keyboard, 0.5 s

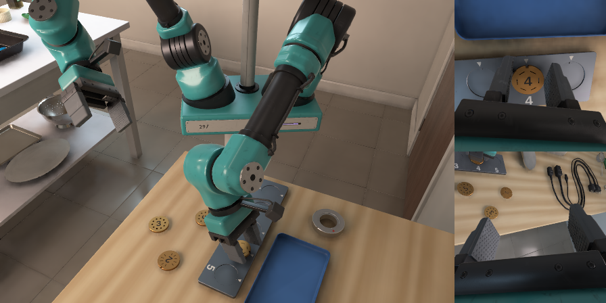R -234 388 568, 45 49 -75, -45 -60 -66, 94. L 37 606 436, 34 91 -25, -62 1 -78, 44. Camera 637, 0 63 77, 100 0 0

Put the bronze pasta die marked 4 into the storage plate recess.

L> d1 f6 i4 j6 x10
